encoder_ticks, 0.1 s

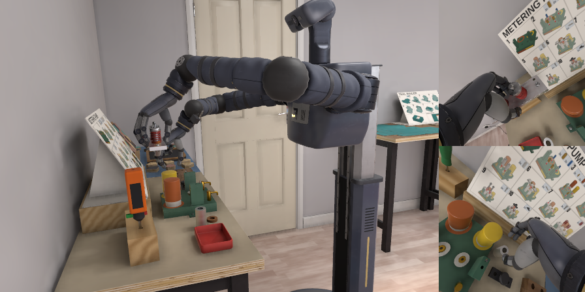R joints 77 45 -82 109 48 -75 65, 570 -153 135, -1 0 -100, 100 5 -1, 42, tips 15 18 124, 24 76 125, 6 76 125, -10 41 66, -22 39 60. L joints 99 32 -87 93 66 -80 63, 625 106 273, 0 0 -100, -100 -1 0, 38, tips 16 -21 124, 21 -74 126, 4 -74 126, -12 -74 122, -28 -70 109. Torso joints 736. Base. Camera 644 990 426, -22 -95 -20, -97 23 -5
2928,2556,1112,3292,2599,1198,2786,42,15,18,124,24,76,125,6,76,125,-10,41,66,-22,39,60,3179,2410,1058,3105,2794,1139,2770,38,16,-21,124,21,-74,126,4,-74,126,-12,-74,122,-28,-70,109,736,0,0,2048

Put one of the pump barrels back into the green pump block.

2909,2576,1109,3278,2589,1244,2755,42,15,18,124,24,76,125,6,76,125,-10,40,66,-21,39,60,3181,2410,1059,3106,2795,1137,2770,23,16,-51,115,20,-56,122,4,-64,123,-12,-68,120,-28,-70,109,736,0,0,2048
